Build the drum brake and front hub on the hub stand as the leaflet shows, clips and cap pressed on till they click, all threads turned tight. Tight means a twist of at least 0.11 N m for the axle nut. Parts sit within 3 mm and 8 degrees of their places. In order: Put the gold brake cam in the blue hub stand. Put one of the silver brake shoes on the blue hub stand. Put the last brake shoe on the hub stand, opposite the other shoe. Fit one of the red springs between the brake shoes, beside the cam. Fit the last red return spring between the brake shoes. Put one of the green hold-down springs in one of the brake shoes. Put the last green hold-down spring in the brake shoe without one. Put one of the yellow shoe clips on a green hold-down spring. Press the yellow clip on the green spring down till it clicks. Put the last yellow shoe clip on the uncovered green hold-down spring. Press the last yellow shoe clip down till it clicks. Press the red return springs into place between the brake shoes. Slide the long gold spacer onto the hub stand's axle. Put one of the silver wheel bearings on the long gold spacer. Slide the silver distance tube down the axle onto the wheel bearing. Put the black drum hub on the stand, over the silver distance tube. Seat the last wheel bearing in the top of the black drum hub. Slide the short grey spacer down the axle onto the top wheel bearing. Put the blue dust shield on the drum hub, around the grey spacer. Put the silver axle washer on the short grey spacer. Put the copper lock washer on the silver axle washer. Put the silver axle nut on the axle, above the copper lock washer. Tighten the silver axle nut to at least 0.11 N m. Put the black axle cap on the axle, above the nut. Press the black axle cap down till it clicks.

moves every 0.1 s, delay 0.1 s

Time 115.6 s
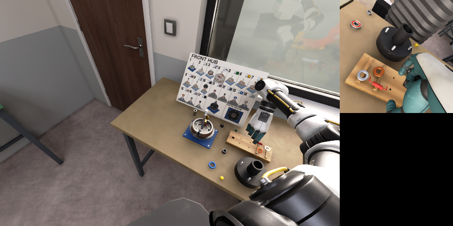C547 R601647351505600497442500419035t515512611i515581612m507544574r490540566l479539559e600583298 E473546

R497497500
hold
hold
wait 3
R500501493
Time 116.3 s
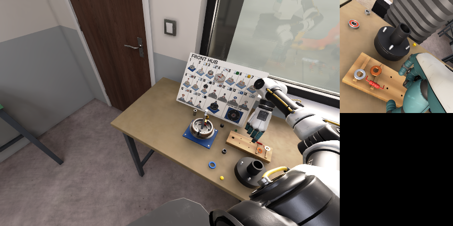C547 R600646352505600497442500419035t515512611i515581612m507544574r490540566l479539559e600583299 E473546

R501505488
R502506486
R501506486
R501505486
